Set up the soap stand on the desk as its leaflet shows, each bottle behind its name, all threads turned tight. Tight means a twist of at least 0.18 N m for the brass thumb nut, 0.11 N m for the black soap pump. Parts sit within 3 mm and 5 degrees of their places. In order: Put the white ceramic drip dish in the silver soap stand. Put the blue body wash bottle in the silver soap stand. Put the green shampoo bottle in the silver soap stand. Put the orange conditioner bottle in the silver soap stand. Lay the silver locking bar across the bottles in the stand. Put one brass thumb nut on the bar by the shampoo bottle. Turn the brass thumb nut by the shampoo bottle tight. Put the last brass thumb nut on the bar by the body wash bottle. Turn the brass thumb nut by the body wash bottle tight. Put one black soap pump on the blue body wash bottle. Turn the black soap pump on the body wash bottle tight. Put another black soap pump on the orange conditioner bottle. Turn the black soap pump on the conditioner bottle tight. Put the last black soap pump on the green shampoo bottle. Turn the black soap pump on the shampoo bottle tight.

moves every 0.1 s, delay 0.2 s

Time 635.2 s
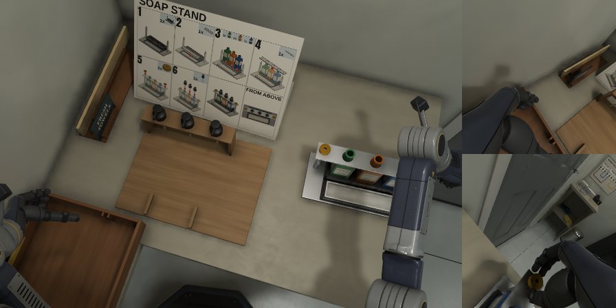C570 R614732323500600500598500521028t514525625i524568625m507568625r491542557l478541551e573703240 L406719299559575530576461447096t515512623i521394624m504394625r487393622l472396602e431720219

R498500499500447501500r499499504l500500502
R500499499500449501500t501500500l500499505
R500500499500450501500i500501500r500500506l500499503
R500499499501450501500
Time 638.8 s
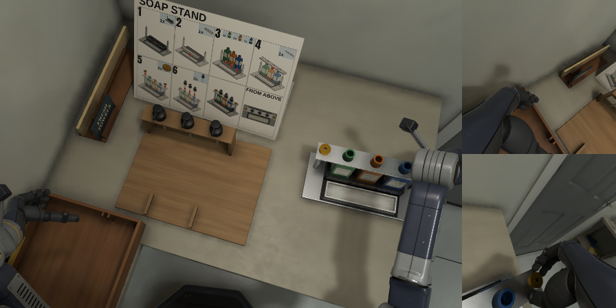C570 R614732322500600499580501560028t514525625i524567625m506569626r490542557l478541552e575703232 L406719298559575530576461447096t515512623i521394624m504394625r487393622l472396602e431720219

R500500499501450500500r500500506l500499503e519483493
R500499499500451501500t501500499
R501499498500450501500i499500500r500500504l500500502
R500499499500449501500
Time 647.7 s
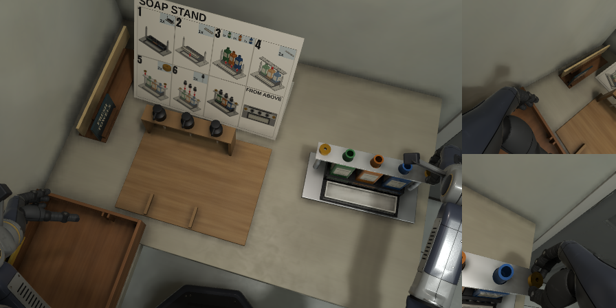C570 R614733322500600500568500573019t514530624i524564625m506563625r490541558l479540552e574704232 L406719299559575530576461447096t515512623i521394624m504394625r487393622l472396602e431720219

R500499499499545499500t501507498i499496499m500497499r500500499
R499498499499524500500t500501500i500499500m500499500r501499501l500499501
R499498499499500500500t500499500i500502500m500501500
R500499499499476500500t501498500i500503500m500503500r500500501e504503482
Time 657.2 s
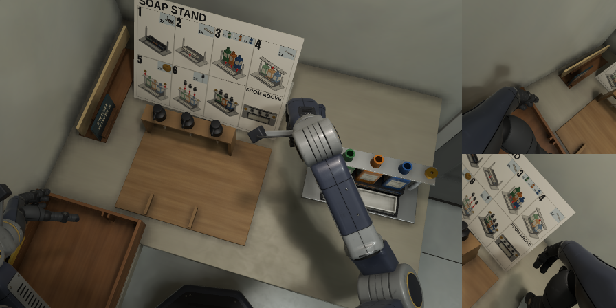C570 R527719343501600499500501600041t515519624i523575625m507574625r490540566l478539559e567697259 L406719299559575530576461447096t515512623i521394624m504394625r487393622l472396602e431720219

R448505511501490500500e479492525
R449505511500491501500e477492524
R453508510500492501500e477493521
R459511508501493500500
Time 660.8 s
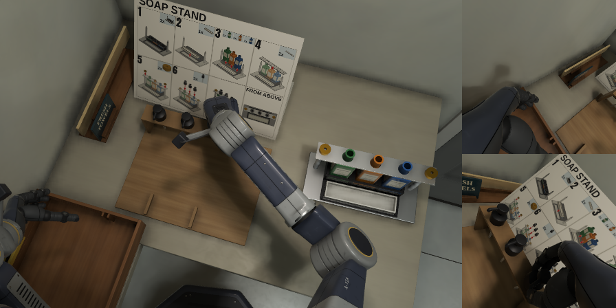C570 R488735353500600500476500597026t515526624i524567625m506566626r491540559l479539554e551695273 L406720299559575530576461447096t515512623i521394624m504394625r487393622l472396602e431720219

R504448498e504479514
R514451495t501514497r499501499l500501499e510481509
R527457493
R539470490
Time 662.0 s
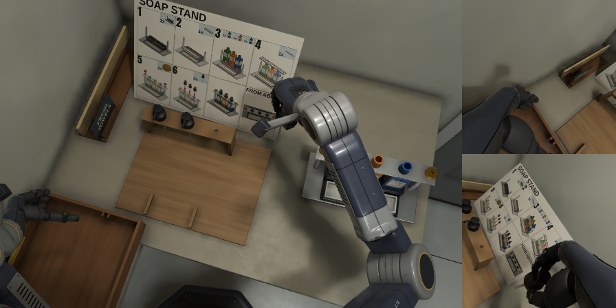C570 R532702342500600500474500597026t515526624i524567625m507566625r490542556l478542551e575690258 L406720299559575530576461447096t515512623i521394624m504394625r487393622l472396602e431720219

R552498486
R552498486499499499500
R551497487
R551497487e512494483
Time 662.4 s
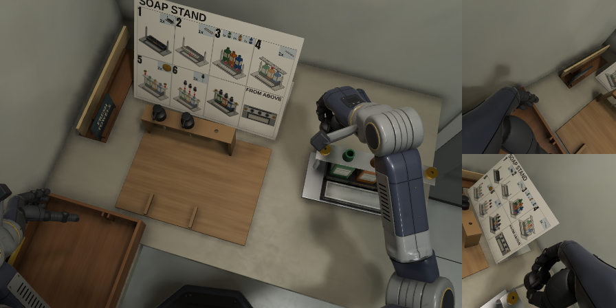C570 R555701337500600500473500596026t515526624i524567625m507566625r490542556l478542551e581691248 L406719299559575530576461447096t515512623i521394624m504394625r487393622l472396602e431720219

R551498487500499500500e512493484
R552497487e511492487
R551498487e510492489
R547501487e508492491
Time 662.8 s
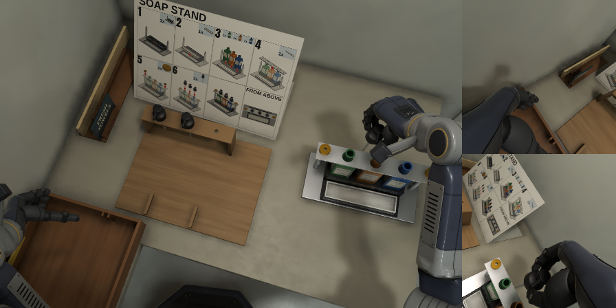C570 R578700331500600500472500596026t515526624i524567625m507566625r490542556l478542551e586688241 L406720299559575530576461447096t515512623i521394624m504394625r487393622l472396602e431720219

R540506489e506495493
R526509493500499499500
R512510496
R503507498t501514496i498493498m500494498r500501500
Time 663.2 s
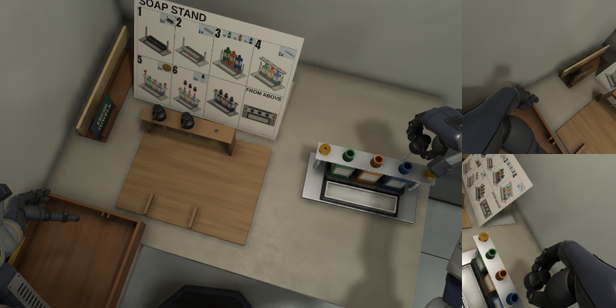C570 R598702326500600500471500596026t515526624i524567625m507566625r490542556l478542551e588686237 L406719299559575530576461447096t515512623i521394624m504394625r487393622l472396602e431720219

R499504499
hold
R499500499
hold
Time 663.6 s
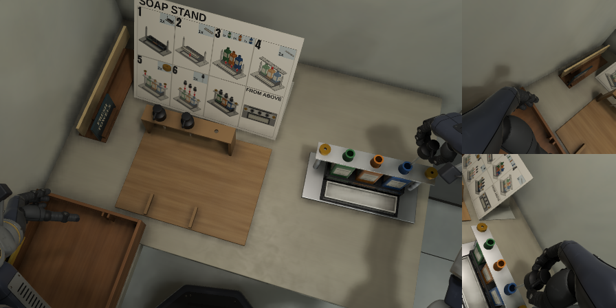C570 R600705326500600500471500596026t515526624i523567625m507566625r490543556l478542551e588687237 L406719299559575530576461447096t515512623i521394624m504394625r487393622l472396602e431720219

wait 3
R498499499
R497499499
hold
hold
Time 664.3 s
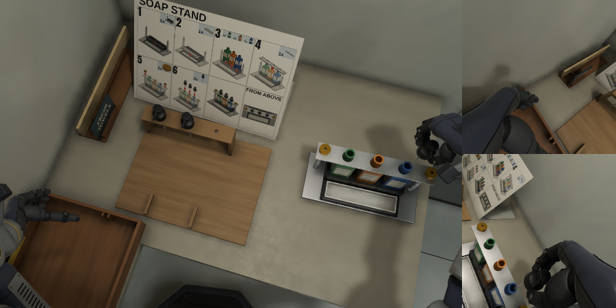C570 R600705326501600500471500596026t515526624i523567625m507566625r490543556l478542551e588687237 L406719299559575530576461447096t515512623i521394624m504394625r487393622l472396602e431720219

hold
R499500499501496500500
R498503499502493500500
R498510499502493499500
R498516499501494499500
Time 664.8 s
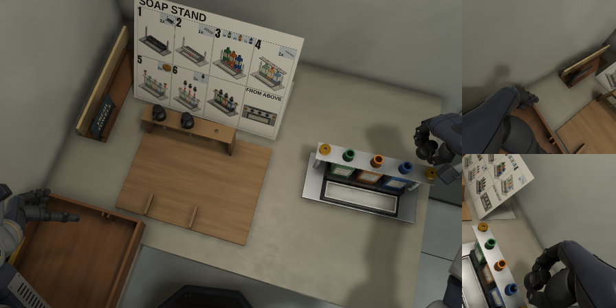C570 R600706326501600501467500594026t515526624i523567625m507566625r490543556l478542551e588688237 L406719299559575530576461447096t515512623i521394624m504394625r487393622l472396602e431720219

R499522498
R499526499
R499527499
R498525499
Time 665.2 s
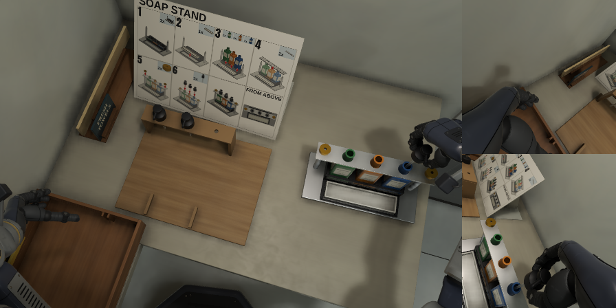C570 R600714326501600502461499592026t515526624i523567625m507566625r490543556l478542551e585692236 L406719299559575530576461447096t515512623i521394624m504394625r487393622l472396602e431720219

R499519499e496505496
R499512499
R499508498
R499507498
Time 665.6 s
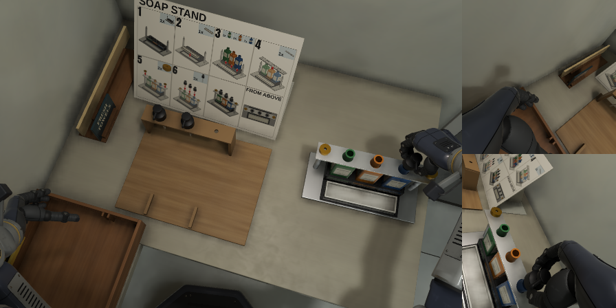C570 R599724326501600502461499592026t515526624i523567625m507566625r490543556l478542551e583695235 L406719299559575530576461447096t515512623i521394624m504394625r487393622l472396602e431720219

R500506499
R499505500
R499504500
R499504499
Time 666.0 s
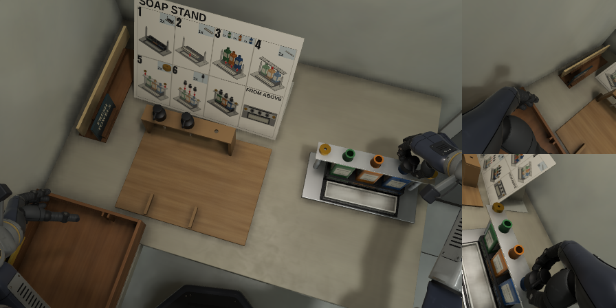C570 R600728326501600502461499592026t515526624i523567625m507566625r490543556l478542551e582696234 L406719299559575530576461447096t515512623i521394624m504394625r487393622l472396602e431720219

hold
hold
R498500499499505501500
R498500500498513501500
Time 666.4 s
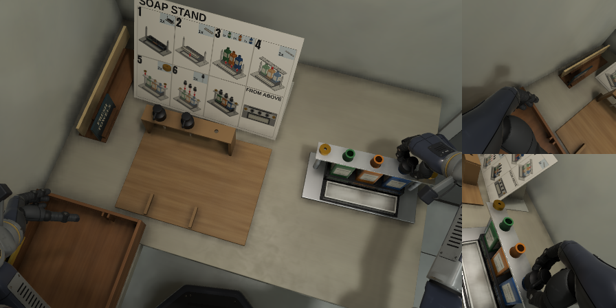C570 R600729326501600502461499592026t515526624i523567625m507566625r490543556l478542551e581696234 L406719299559575530576461447096t515512623i521394624m504394625r487393622l472396602e431720219

R499500500498525501500
R499500499499536500500
R498500499500544500500i500494499
R498500499500550500500
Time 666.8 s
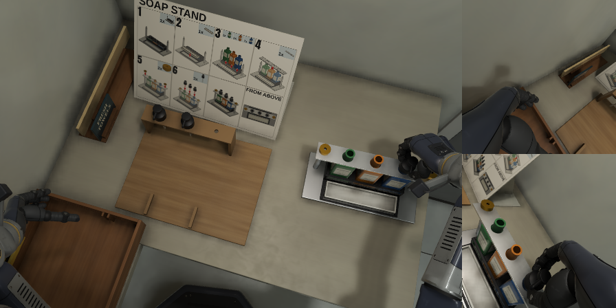C570 R600729326500600499488501599026t515525624i523567625m507566625r490543556l478542551e578701231 L406719299559575530576461447096t515512623i521394624m504394625r487393622l472396602e431720219

R498500500500553500500e483512507
R498500500500553499500
R498500500500554499500
R499500500500555500500e494494535
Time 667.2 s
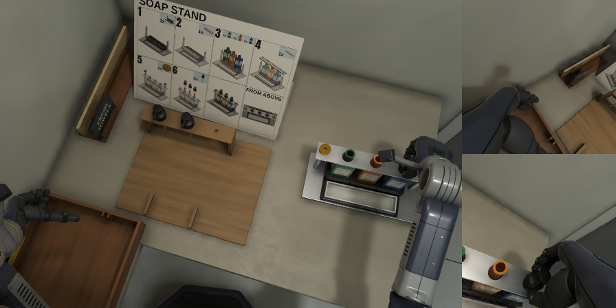C570 R599729326499600500560501580026t514526624i524567625m507566625r490543556l478542551e570706234 L406719299559575530576461447096t515512623i521394624m504394625r487393622l472396602e431720219

R499500500499555500500
R499500500499554499500
R499500500499554499500
R499500499499552500500t502512498i499495499m499495499e492474546
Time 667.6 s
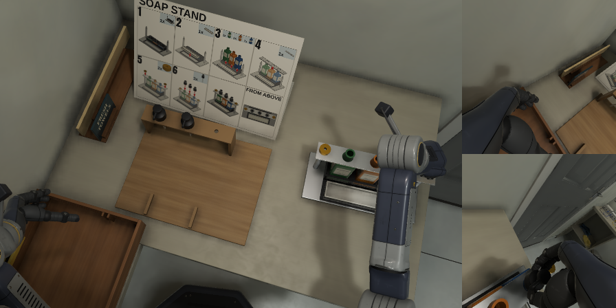C570 R599729326499600500600501510026t514526624i524567625m507566625r490543556l478542551e567702251 L406719299559575530576461447096t515512623i521394624m504394625r487393622l472396602e431720219

R498500499499534500500t501504499i500498499m500498499
R499500499500510500500t500499500i500501500m500501500
R499500499500481500500t500498500i500502500m500502500
R500500499500458500500t500497500i500503500m500503500
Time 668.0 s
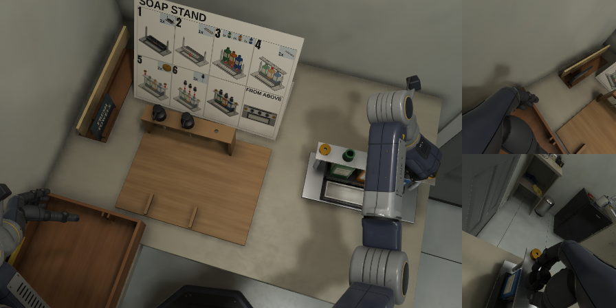C570 R599730326500600500588500452027t514525624i524567625m507567625r490543556l478542551e564696263 L406720299559575530576461447096t515512623i521394624m504394625r487393622l472396602e431720219

R499499499500448501500t500497500i500503500m500503500e510521457
R499499499500447501500t500498500
R499499499500447500500i500502500m500502500r500499501l500499501
R499499499500446500500t501500500r500500503e506509462
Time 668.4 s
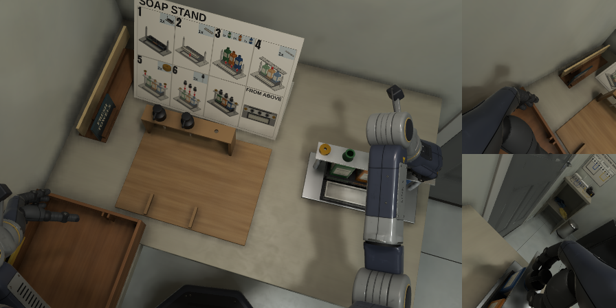C570 R599730326499600499599501512034t514522624i524571625m507570625r490543556l478542551e568704246 L406719298559575530576461447096t515512623i521394624m504394625r487393622l472396602e431720219

R499499499501446500500r500498506l501498505
R500499499501449500500t501503500i499497500m500496500r500498509l501498508
R501499499501467500500t500504500i499495500m500495500
Rt500504500i500495500m500494500
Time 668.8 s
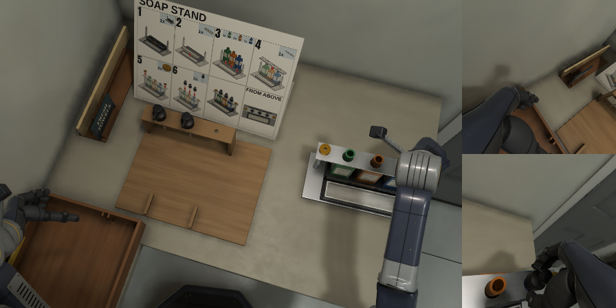C570 R599730326500600499559501581035t515522624i524572625m507572625r490542561l478540554e571706232 L406719299559575530576461447096t515512623i521394624m504394625r487393622l472396602e431720219

Rt500503500i500495500m500499499
Rt500501500i500499500m500498499
Rt501507498i499498499m499496498r500500498l500500499
Rt501512497i499495498m499493498r500500497l501500497
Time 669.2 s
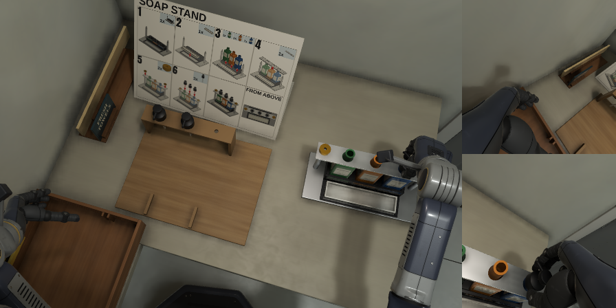C570 R599730326500600500542500591029t515524624i524567626m507568625r490541566l479539559e572706231 L406719299559575530576461447096t515512623i521394624m504394625r487393622l472396602e431720219

Rt501509498i499496499m500495499
Rr500500497l501501497
Ri500496499r500500497
Rm500495498r500500497l500500498
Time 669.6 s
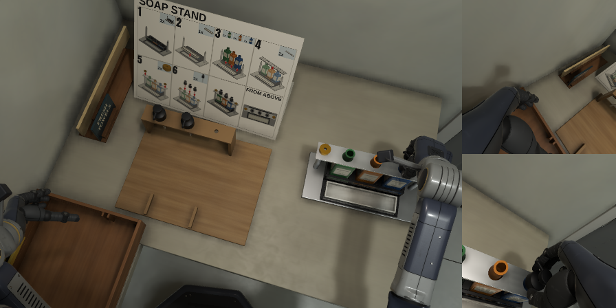C570 R599730326500600500542500591027t515526624i523568625m506568625r490540563l479539557e572706231 L406719299559575530576461447096t515512623i521394624m504394625r487393622l472396602e431720219

Rr500500497l500500498
hold
Rt500509498r500501497l500501498
hold
R500499499500510500500
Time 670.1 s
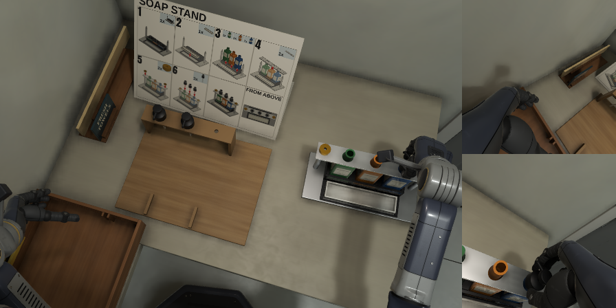C570 R599730326500600500542500591027t515525624i524567625m507567625r490541559l479540553e572706231 L406719299559575530576461447096t515512623i521394624m504394625r487393622l472396602e431720219

R500499499500531500500r499501498l500501499e494502510
R499500499500547500500
R499500499500553500500
R499500499500554500500t501511498i499495499m499494498r500501499l500500499e496490538
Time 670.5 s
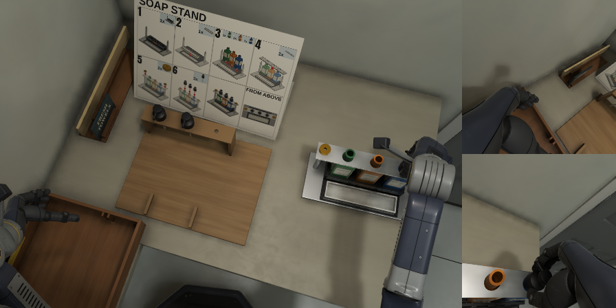C570 R599730326500600500575501566027t515526624i524567625m507568625r490542556l478542552e569707236 L406719299559575530576461447096t515512623i521394624m504394625r487393622l472396602e431720219

R499500499499554499500t502512497m499493498
R500499499499554499500t502513497i499494499
R500499499500554500500
R499499499500544500500t501507499i499497499m500496499
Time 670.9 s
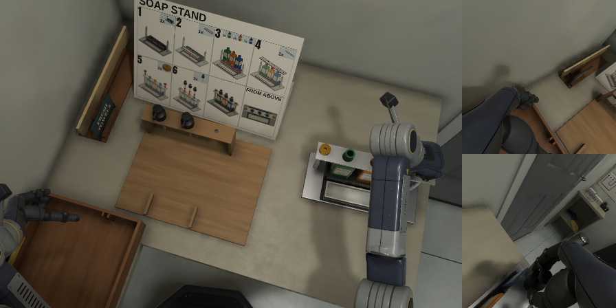C570 R600730326500600500599500489026t515526624i524567625m506567625r490543556l478542551e566701254 L406719299559575530576461447096t515512623i521394624m504394625r487393622l472396602e431720219

R498499499499522500500t500501500i500500499m500499500
Rt500499500i500502500m500501500
Rt500498500i500503500m500503500
Rt500497500i500504501m500504500
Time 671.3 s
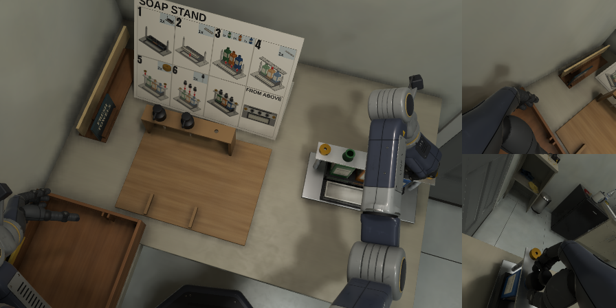C570 R599730326500600499587500451029t515524624i524568625m506568625r490543556l478542551e564696264 L406719299559575530576461447096t515512623i521394624m504394625r487393622l472396602e431720219

Rt500493500i500507500m500508500r500499502l500499501
Rt500493500i500507500m500507500r500499504l501497503
Rr500498507l501498505
R500499499501490500500e505504491
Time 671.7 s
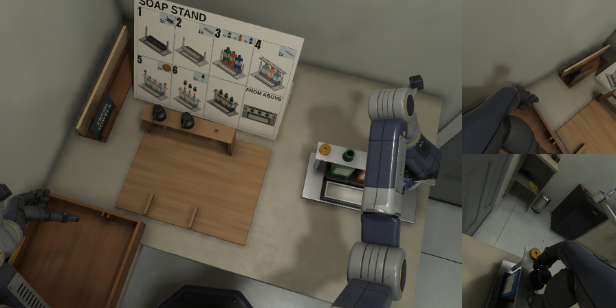C570 R599730326500600499587500451042t514518624i524575625m506576625r490542558l478540552e564696264 L406719299559575530576461447096t515512623i521394624m504394625r487393622l472396602e431720219

R500499499501468500500i500501500r500500503l500500502
R500500498500452500500r500500502l500501503
R499499498500447500500r500500502e509520455
R499499499500446500500r500500502
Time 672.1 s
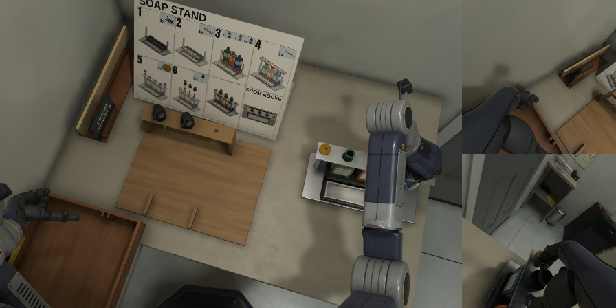C570 R599730326500600499600500492046t514516624i524577625m506577625r490541563l478539556e566701253 L406719299559575530576461447096t515512623i521394624m504394625r487393622l472396602e431720219

R499500499500446500500r500500502l500500501
R499500499501446500500e506506465
R500499500501446501500l500499501
R500499499501446501500
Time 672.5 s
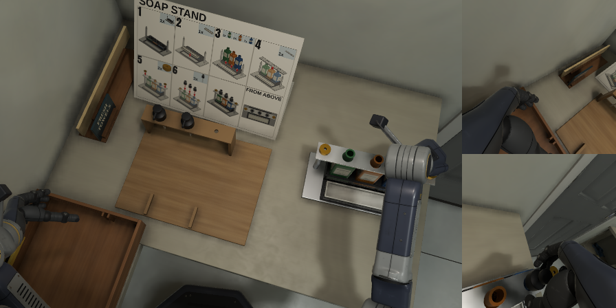C570 R599730326500600499573501568046t514516624i524577625m506577625r490541566l478540558e569707235 L406719299559575530576461447096t515512623i521394624m504394625r487393622l472396602e431720219

R501499499501446501500
R501499499500446501500t501505500i500495500m500495500
R500499499500446501500l501500500
R500498500501446501500t500501500i500500501m500499500
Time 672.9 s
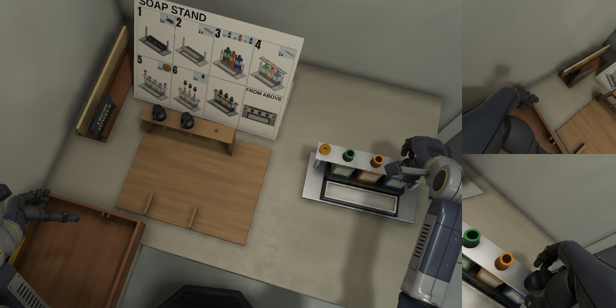C570 R599730326500600498499502600044t515517624i524576625m506576625r490540566l478539559e577701231 L406719299559575530576461447096t515512623i521394624m504394625r487393622l472396602e431720219

R500498500501446501500t500505500i500499500m500498499r500500499
R499497500501456501500t500501500i500497500m500497500r500500501
R499497500501478501500t500509500i500494500m500494500
Rt500504500i500495500
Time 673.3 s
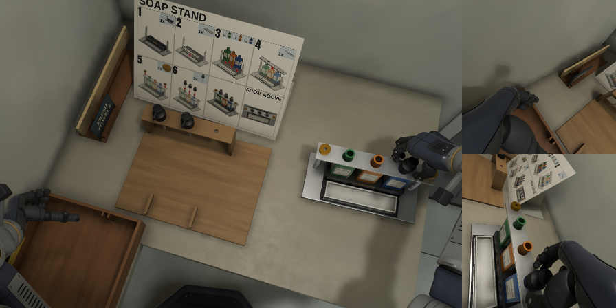C570 R600730326500600500430500571036t515522624i524573625m506572625r490540566l479539559e585688243 L407719299559575530576461447096t515512623i521394624m504394625r487393622l472396602e431720219

Rt500504500i500494500m500495500
Rt500499500i500499500m500499500
Rt500506499i500497499m500498499r500500499
Rt501512497i499496498m500497498r500500497l500500498
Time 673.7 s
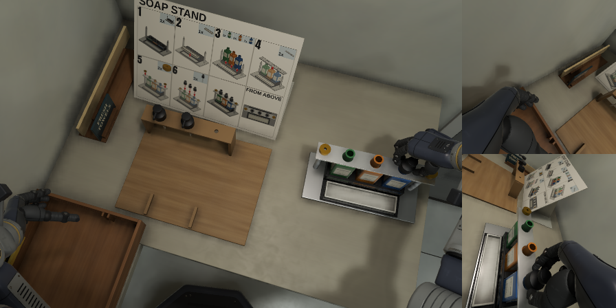C570 R600730326500600500427500568029t515524625i524568626m506567625r490540567l479539559e585687244 L406719298559575530576461447096t515512623i521394624m504394625r487393622l472396602e431720219

Rt501515496i499494498m500495498
Rr500500497l501500497
R498498499500502500500i499492499m500494498r500500497
R499499499500521500500r500500497l501501498e498513481
R499499499500542499500r500500497l500500498
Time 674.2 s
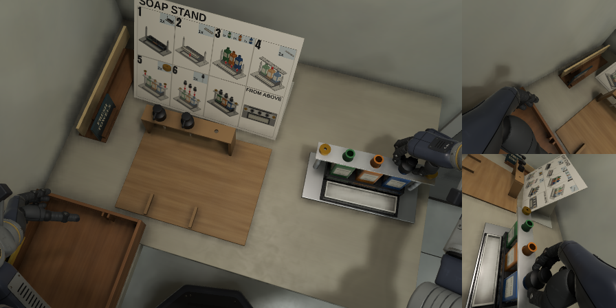C570 R600730326500600500427500568026t515527624i524568625m506567625r490540563l479539557e585687244 L406719299559575530576461447096t515512623i521394624m504394625r487393622l472396602e431720219

R499499498500551499500t502513497i499493498r500500497l500500498
R498499499500552500500
R498499500500551500500r500501497l500501498
R499499500500551500500
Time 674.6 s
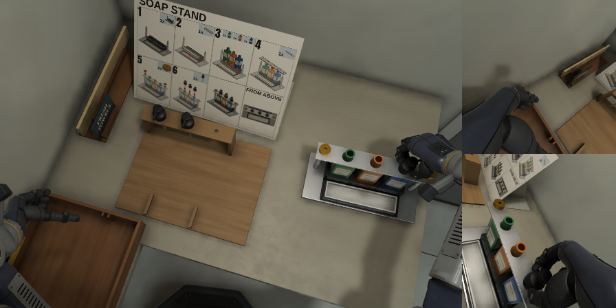C570 R600730326500600499480501598025t514527624i524567625m506567625r490540560l479539554e579700231 L406719298559575530576461447096t515512623i521394624m504394625r487393622l472396602e431720219

R499499499500553499500
R499499499500554499500r499501499l500501499e486508516
R499499500500554499500
R499499500499554500500
